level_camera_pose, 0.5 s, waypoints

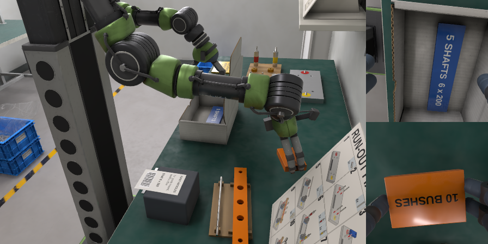R 250 533 688, 25 97 -1, 1 -1 -100, 75, tips 0 -47 145, 12 45 146, -12 45 147. L 51 484 1081, -2 100 -1, 96 1 -29, 110, tips 0 64 146, 12 -63 147, -12 -63 147. Base. Camera 1417, -3 51 86, 100 7 0
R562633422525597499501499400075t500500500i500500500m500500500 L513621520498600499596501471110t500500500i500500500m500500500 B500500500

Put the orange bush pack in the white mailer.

R560627420536593498543481412060t500511499i500487499m500492500 L513621521499600500596501471120t500504499i500495500m500495500
